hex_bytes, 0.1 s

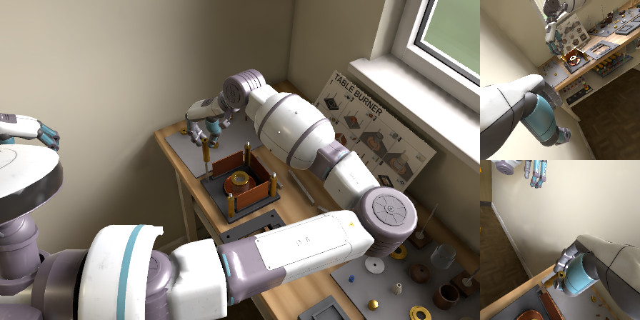R -102 887 864, 0 100 1, -88 -1 48, 9, tips 21 43 153, 34 72 154, 9 73 154. L -543 843 754, 0 100 1, -87 0 -48, 58, tips 21 -19 153, 30 -97 154, 6 -97 155. Base. Camera 1100, 0 75 66, 100 0 0

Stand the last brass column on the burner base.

80E81780C800800800FFF80080080080080080080080080080080080080080080083D800800800800800800800800800800800800
